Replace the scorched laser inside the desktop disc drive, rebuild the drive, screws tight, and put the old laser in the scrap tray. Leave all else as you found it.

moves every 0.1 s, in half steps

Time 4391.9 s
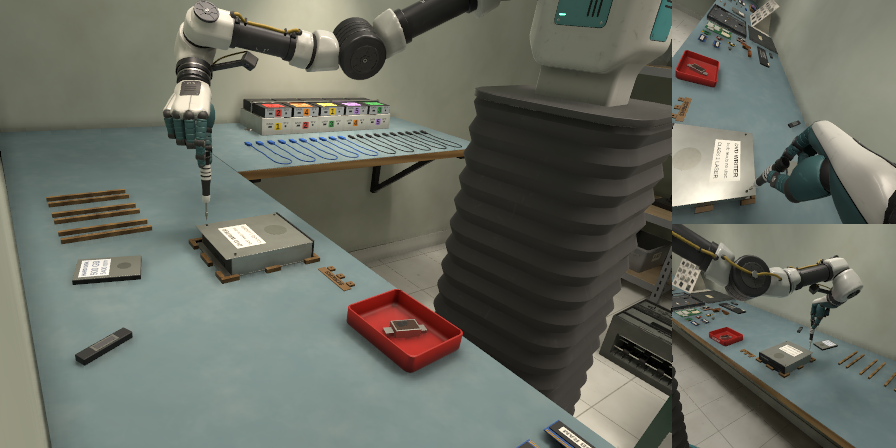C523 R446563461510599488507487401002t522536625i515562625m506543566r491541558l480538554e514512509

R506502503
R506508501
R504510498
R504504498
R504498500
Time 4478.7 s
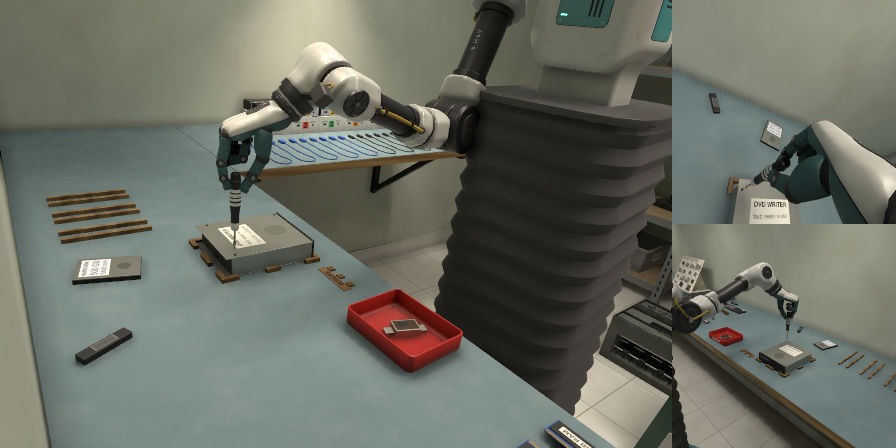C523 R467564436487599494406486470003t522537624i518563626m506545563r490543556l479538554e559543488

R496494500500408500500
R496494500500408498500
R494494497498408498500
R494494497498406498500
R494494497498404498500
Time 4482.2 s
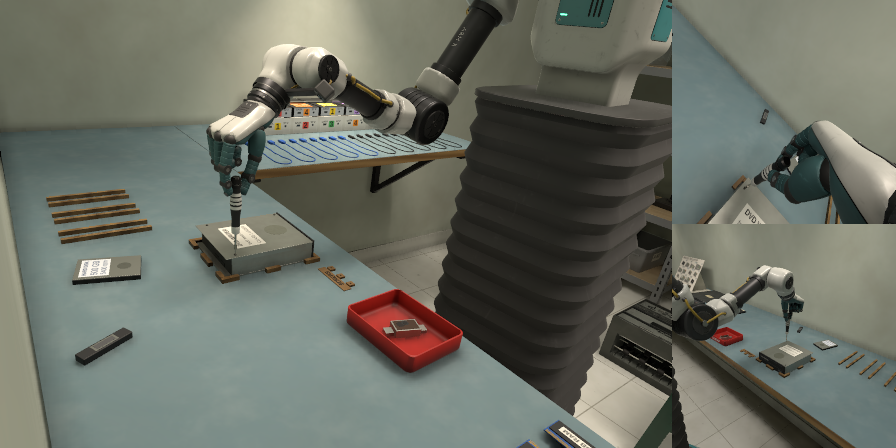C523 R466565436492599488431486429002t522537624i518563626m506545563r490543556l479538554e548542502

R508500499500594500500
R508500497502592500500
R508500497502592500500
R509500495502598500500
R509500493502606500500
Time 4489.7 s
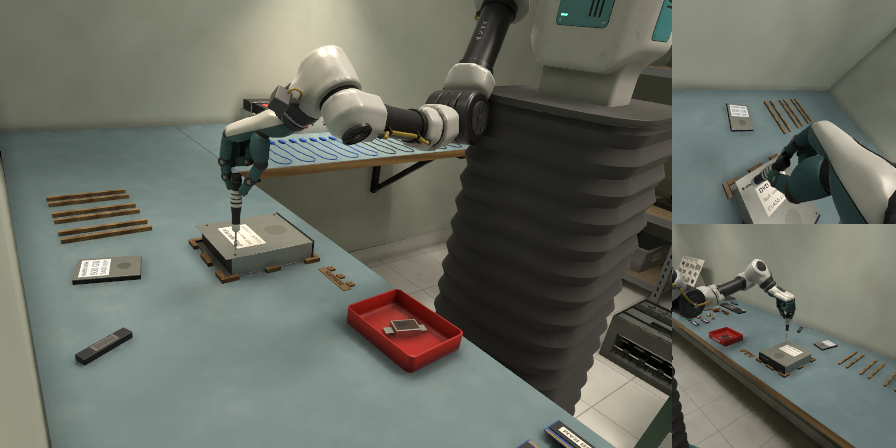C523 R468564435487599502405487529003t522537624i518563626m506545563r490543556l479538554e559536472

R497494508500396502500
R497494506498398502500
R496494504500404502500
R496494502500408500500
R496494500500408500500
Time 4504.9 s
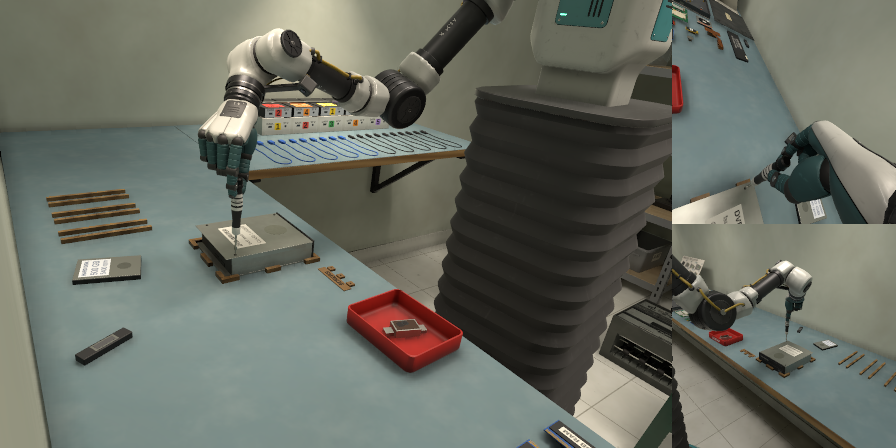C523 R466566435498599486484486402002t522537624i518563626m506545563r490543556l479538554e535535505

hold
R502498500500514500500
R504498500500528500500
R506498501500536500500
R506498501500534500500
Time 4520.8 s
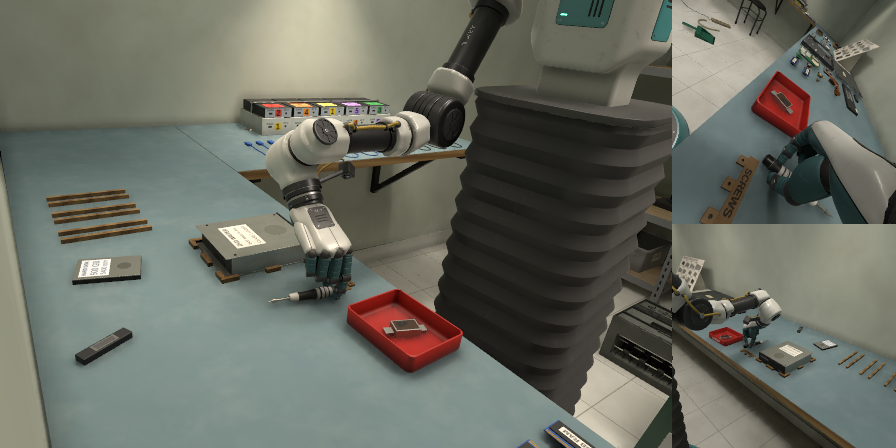C523 R507601423505600496556494417007t522533624i518565626m506545563r490543556l479538554e552540487

Rt495488500i498509499m500499506r500497503l500500502
Rt494489500i498504499r500498506
Rt494492500m500500506r500499504l500500502
Rt495494500i499498500m500500506
Rt496496500r500500502l500500502
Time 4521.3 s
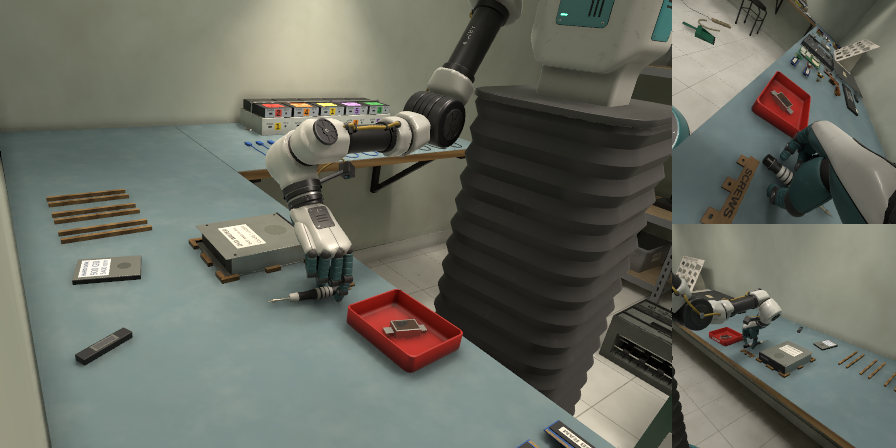C523 R507601423505600496556494417022t515521624i516572625m506544571r490541561l479538557e552540487

hold
Rt497498500m500500501r500500502
Rt498499500r500500502l501501501
Rr500500502
Rt499500501r500500502
R502490500t500501501
R502478500
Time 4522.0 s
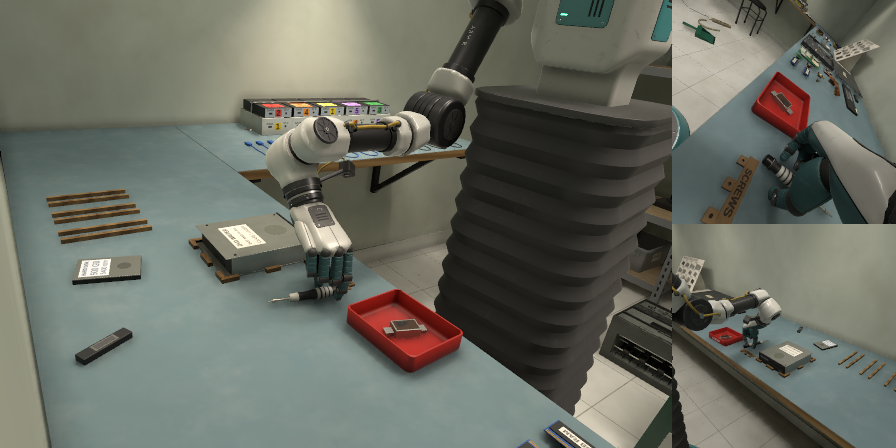C523 R507600423504600496556494417023t513520625i516571625m506544574r490540565l479539559e553540487

R502458500t502502500
R502438498t502502500
R502420498
R502404500
R502394500
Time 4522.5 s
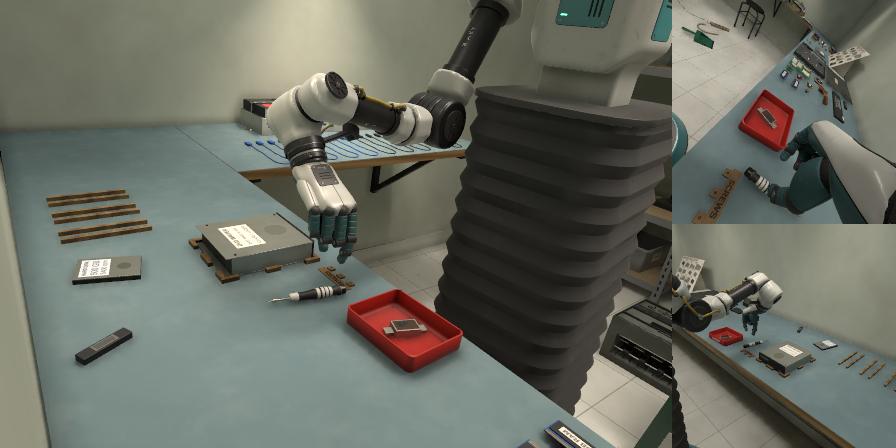C523 R507581423504600496556494417021t515522625i516571625m506544574r490540566l479539559e553541488

R504392500
R504396498
R502406498
R502432500
R502466500
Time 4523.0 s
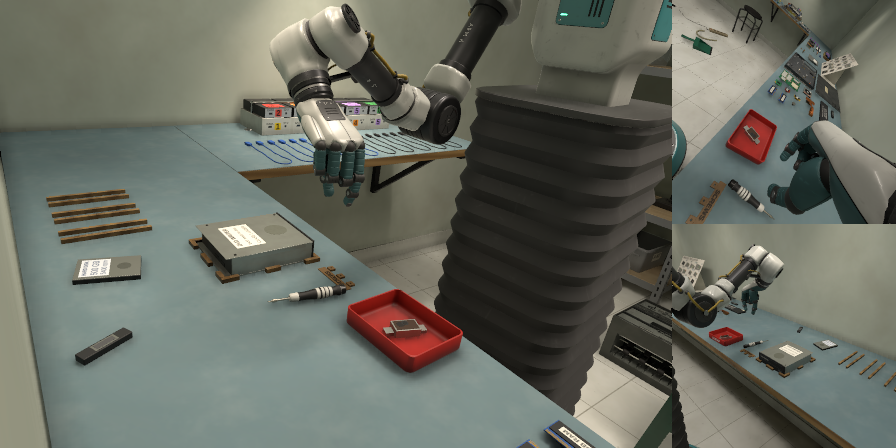C523 R507559423504600496556494417021t515522625i516571625m506544574r490540566l479539559e550538486

hold
hold
hold
hold
hold
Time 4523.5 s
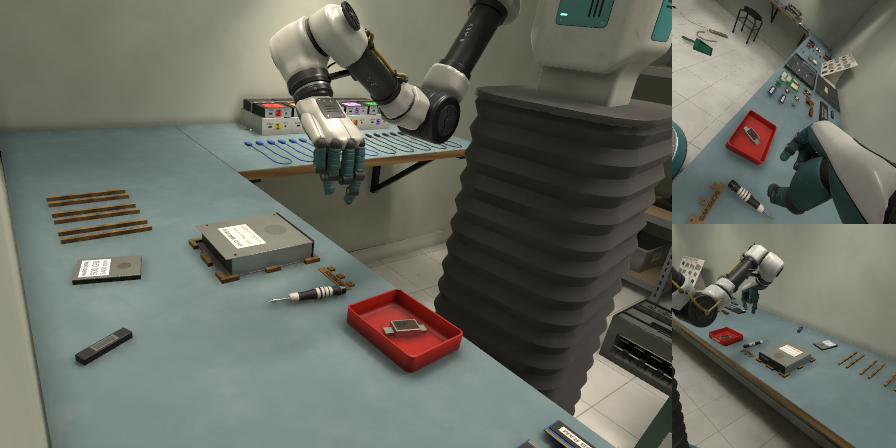C523 R507559423505600496556494417021t515522625i516571625m506544574r490540566l479539559e549538486

hold
hold
hold
hold
hold
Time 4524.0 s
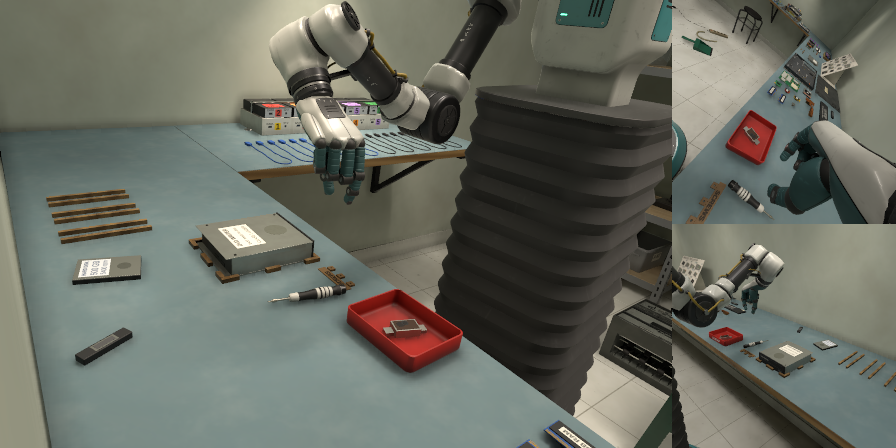C523 R507559423505600496556494417021t515522625i516571625m506544574r490540566l479539559e549538486

done
